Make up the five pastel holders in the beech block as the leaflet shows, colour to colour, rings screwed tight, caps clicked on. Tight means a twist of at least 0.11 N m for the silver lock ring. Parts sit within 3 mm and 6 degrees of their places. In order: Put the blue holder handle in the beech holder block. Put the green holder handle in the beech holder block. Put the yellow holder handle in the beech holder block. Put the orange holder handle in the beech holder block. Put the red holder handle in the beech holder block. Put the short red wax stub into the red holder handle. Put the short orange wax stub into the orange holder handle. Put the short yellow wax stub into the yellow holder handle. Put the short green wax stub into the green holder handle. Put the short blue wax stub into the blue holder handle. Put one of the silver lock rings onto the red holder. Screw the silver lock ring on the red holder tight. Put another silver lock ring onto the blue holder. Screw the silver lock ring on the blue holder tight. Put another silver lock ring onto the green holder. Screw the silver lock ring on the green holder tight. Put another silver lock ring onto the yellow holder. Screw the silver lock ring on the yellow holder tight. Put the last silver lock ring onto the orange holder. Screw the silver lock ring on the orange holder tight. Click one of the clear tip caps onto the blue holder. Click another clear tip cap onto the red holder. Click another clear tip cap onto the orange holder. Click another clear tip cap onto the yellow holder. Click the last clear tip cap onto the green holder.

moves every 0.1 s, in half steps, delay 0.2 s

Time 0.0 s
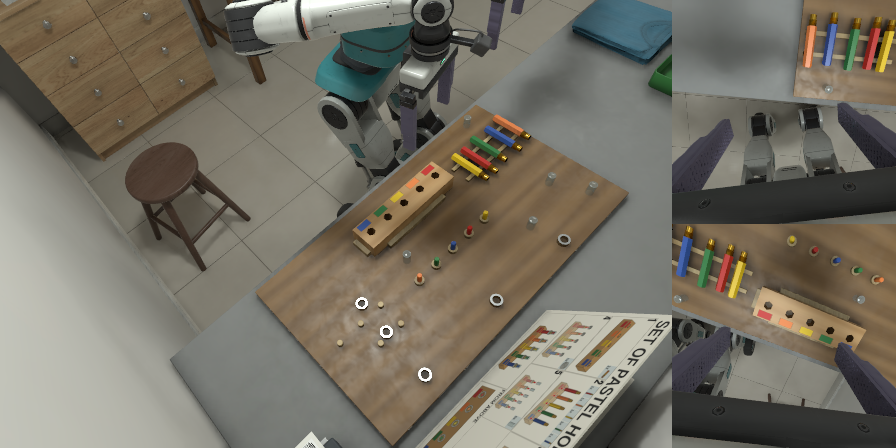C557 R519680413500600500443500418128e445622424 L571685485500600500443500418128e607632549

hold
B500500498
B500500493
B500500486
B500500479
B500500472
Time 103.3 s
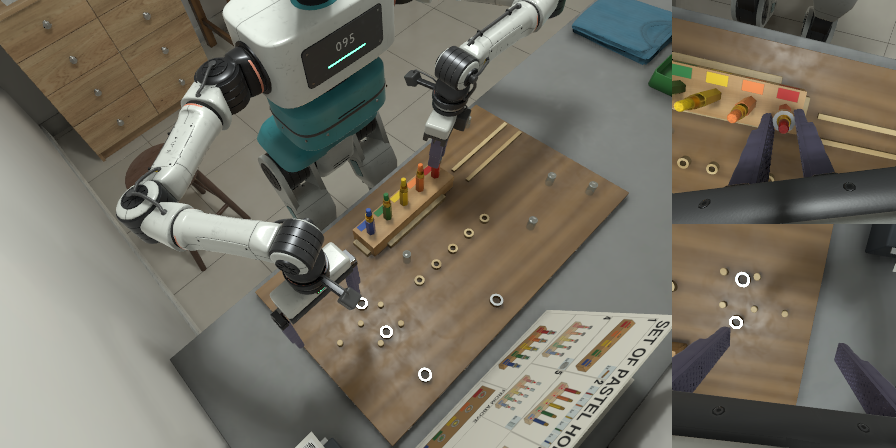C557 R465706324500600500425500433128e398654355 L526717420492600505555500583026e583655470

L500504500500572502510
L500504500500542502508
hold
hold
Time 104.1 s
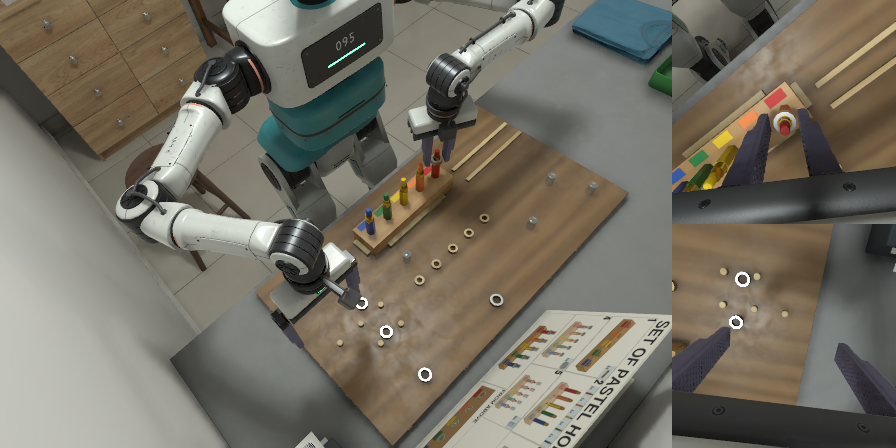C557 R465706324500600500425500433128e398654355 L526718420498600509597500522034e581656466

L498500500500382504500
L500500500502382504500e515496531
L500500500502382504500
L500500498502382502500
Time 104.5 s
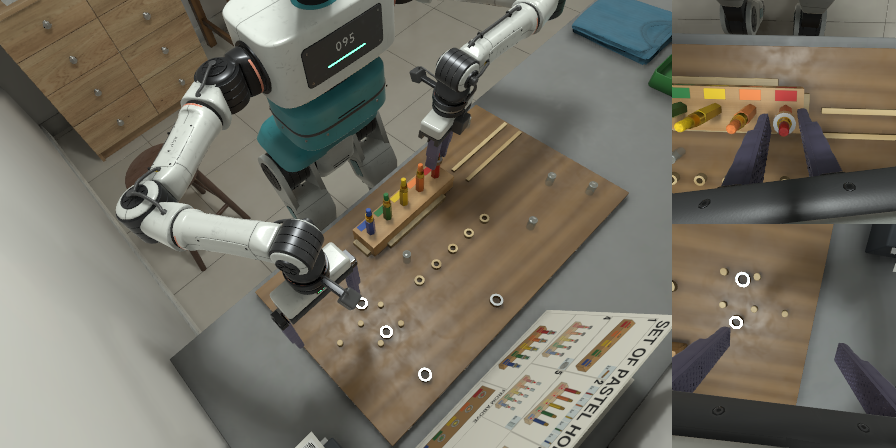C557 R465706324500600500425500433128e398654355 L526718420490599504553502585034e584656472

L498500500504382504500
L500500500504382504500e507490517
L500500498504382504500
L500500498504382504500
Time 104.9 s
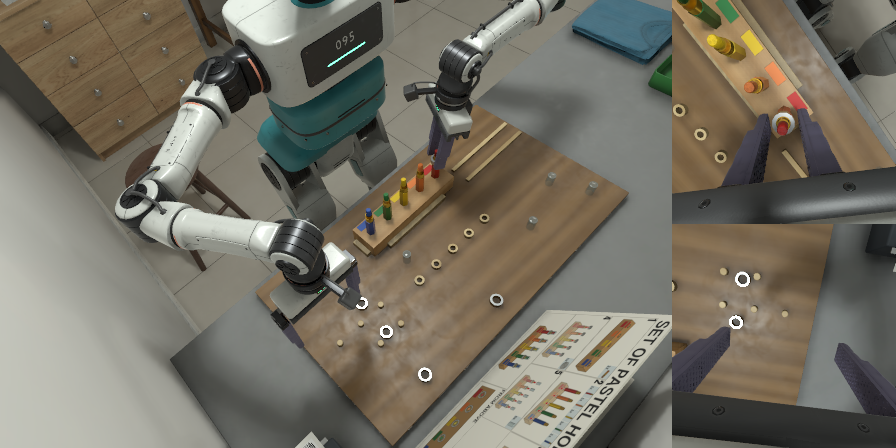C557 R465706324500600500425500433128e397654355 L526718420488599496467500594034e586655477

L500500500504382504500e502490502
L500500500504384506500
L500500500506384506500
L502500500506382506500
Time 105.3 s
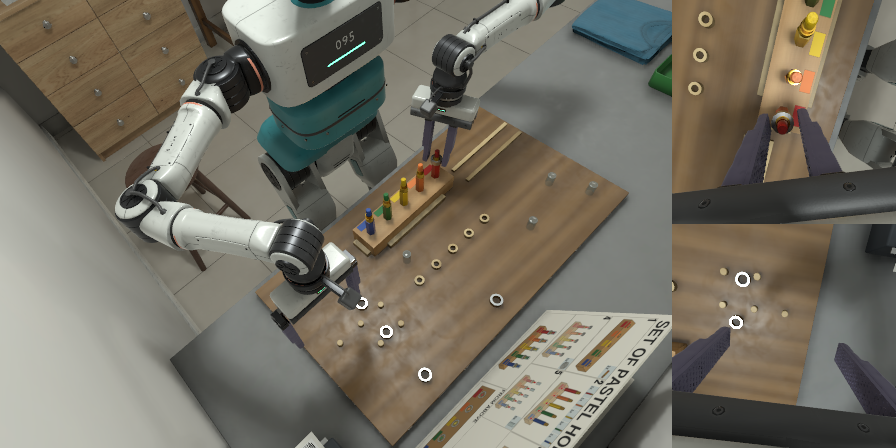C557 R465706324500600500425500433128e397654355 L526718420492599489406496533034e586653478

L502500500506382506500e490486481
L500500500508382505500
L500500500508382505500
L500500500508382505500
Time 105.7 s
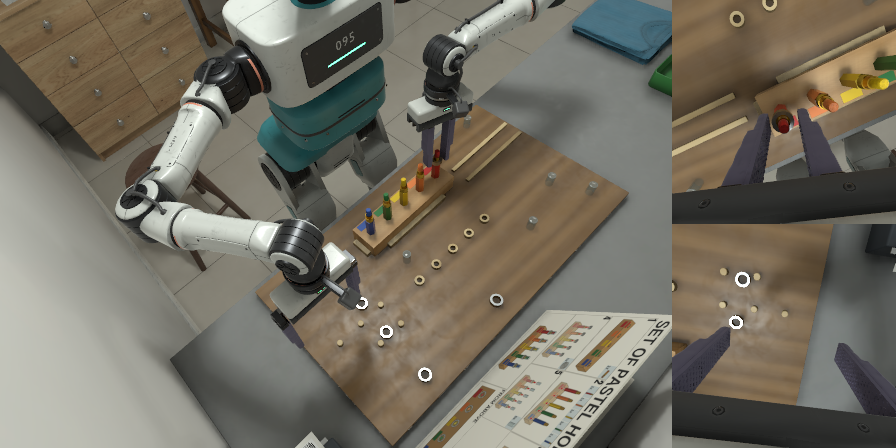C557 R465706324500600500425500433128e398654355 L526718420499599490421493439034e584650473

L500500500508384505500e495496486
L500500502508394505500
L500500502506410506484
L500500500504446504500
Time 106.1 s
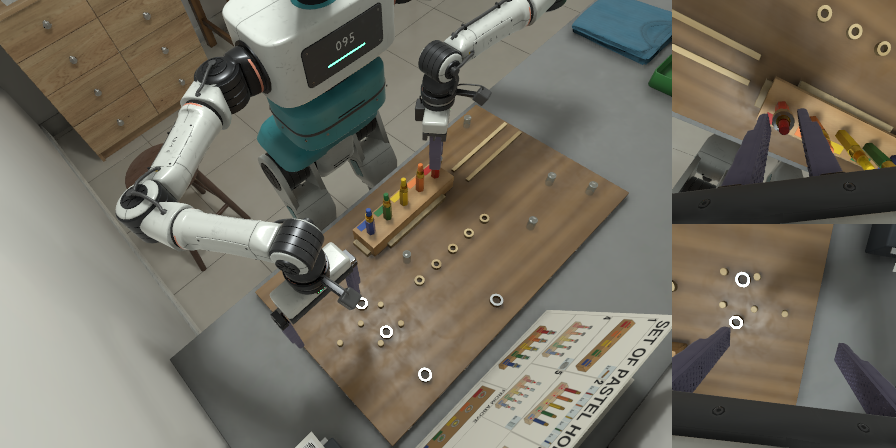C557 R465706324500600500425500433128e398654355 L526718420501600496488496401034e583650470

hold
L500500500500498500500
hold
hold
